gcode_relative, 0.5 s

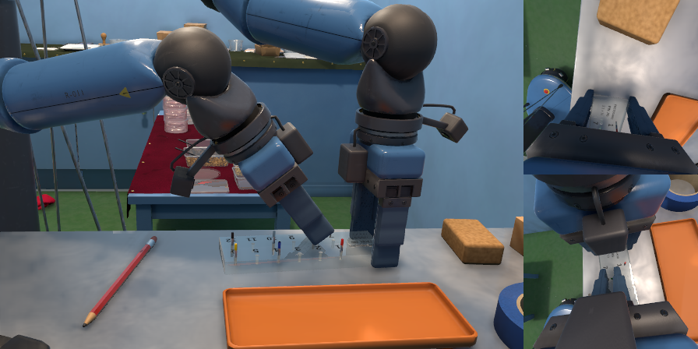R 600 -21 34, 45 43 -79, 69 -72 0, 13. L 655 19 15, 0 0 -100, 69 -72 0, 60. Camera 835 -508 276, -51 80 -32, 83 55 4

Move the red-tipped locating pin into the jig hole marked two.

T1 G91 G1 X0.3 Y-0.5 Z10.0 A0.0 B0.0 C0.0 S12.9
T2 G91 G1 X0.1 Y-0.1 Z0.0 A0.0 B0.0 C0.0 S49.8
